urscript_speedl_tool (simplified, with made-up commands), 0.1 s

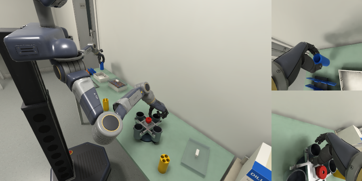R 162 544 610, 0 100 -2, 99 1 10, 64, tips 15 7 124, 24 86 126, 6 86 125, -10 40 64, -22 39 59. L -383 521 1492, 0 100 0, -42 0 -91, 36, tips 15 -21 124, 24 -72 125, 6 -72 125, -9 -40 59, -21 -40 54. Base. Camera 657, 3 51 86, 100 -5 0

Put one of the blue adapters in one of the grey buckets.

right: speedl(in_tool([0.000, 0.000, 0.000, 0.00, 0.00, 0.00]), a=5)
right: rq_move(83)
right: set_thumb([0.000, 0.000, 0.000])
right: set_index([0.000, 0.000, 0.000])
right: set_middle([0.000, 0.000, 0.000])
right: set_ring([0.000, 0.000, 0.000])
right: set_little([0.000, 0.000, 0.000])
left: speedl(in_tool([0.099, 0.047, -0.202, -0.01, 0.00, 0.43]), a=5)
left: rq_move(200)
left: set_thumb([0.000, 0.010, 0.000])
left: set_index([0.000, 0.000, 0.000])
left: set_middle([0.001, -0.010, 0.000])
left: set_ring([0.000, 0.000, 0.000])
left: set_little([0.000, 0.000, 0.000])
set_base([0.000, 0.000, 0.00])
